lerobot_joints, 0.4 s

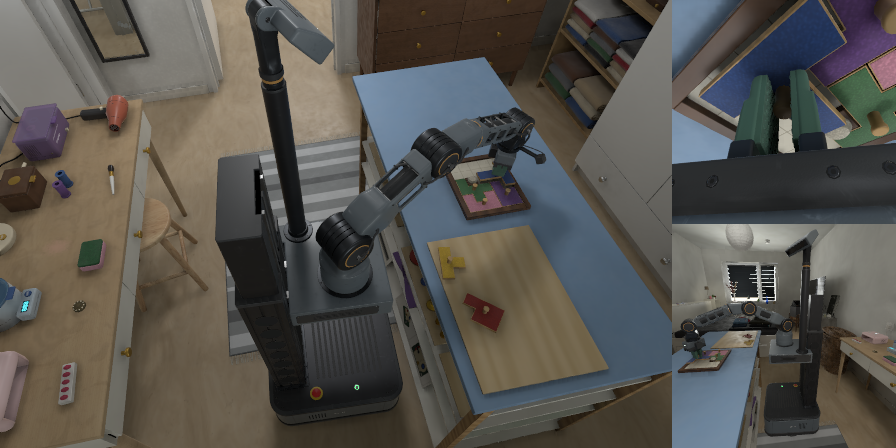R joints -27 56 53 -1 71 -126, 608 264 51, 0 -1 -100, -45 -89 1, 13. Torso joints 444. Base. Camera -7 -612 1070, 5 59 -81, 99 -13 -3
{"j1.pos": -27.3, "j2.pos": 56.0, "j3.pos": 53.2, "j4.pos": -1.2, "j5.pos": 71.2, "j6.pos": -125.6, "grip.pos": 14, "t1.pos": 443.8, "forward.pos": 0.0, "left.pos": 0.0, "turn_left.pos": 0.0}

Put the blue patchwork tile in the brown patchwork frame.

{"j1.pos": -27.3, "j2.pos": 56.1, "j3.pos": 53.8, "j4.pos": -1.2, "j5.pos": 70.5, "j6.pos": -125.5, "grip.pos": 0, "t1.pos": 443.8, "forward.pos": 0.1, "left.pos": 0.0, "turn_left.pos": 0.0}
